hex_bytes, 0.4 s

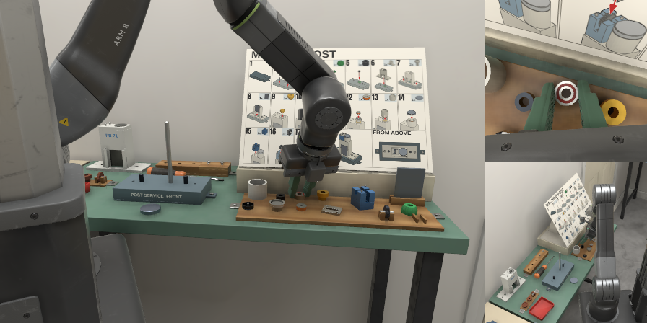R 123 278 711, -9 88 46, 98 -1 21, 24. Camera 303, 0 28 96, 100 1 0

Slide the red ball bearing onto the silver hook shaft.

91C78663582B8017B7DBF
